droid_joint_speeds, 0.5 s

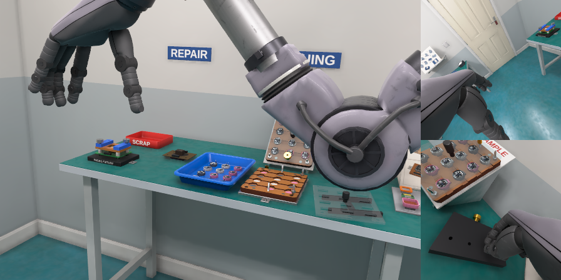R joints -36 45 90 -10 -52 104, 248 -632 40, 4 -10 -99, 35 -93 11, 0, tips 15 41 125, 21 55 126, 5 54 125, -11 40 65, -27 38 58. L joints 34 -2 107 -2 -103 -1, 579 259 347, 0 0 -100, -100 0 0, 96, tips 15 12 123, 26 -105 124, 5 -106 125, -16 -106 122, -40 -102 103. Torso joints 552. Base. Camera 254 633 421, 38 -89 -25, -91 -41 4

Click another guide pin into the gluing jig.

[-0.21, 0.24, 0.37, -0.01, 0.05, -0.07, 1.00, 0.000, 0.000, 0.000, 0.000, 0.000, 0.000, 0.000, 0.000, 0.000, 0.000, 0.000, 0.000, 0.001, 0.000, -0.003, 0.00, 0.01, 0.00, 0.01, 0.00, 0.00, 0.00, 0.000, 0.000, 0.000, 0.000, 0.000, 0.000, 0.000, 0.000, 0.000, 0.000, 0.000, 0.000, 0.000, 0.000, 0.000, 0.000, 0.000, 0.000, 0.000]
